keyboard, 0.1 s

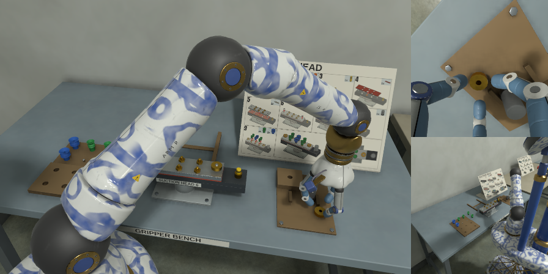R 297 600 543, 0 100 -1, -18 1 98, 37, tips 0 -26 146, 23 13 147, -23 14 146. Base. Camera 1494, 1 59 81, 100 -1 0

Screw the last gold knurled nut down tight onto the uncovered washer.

> f5
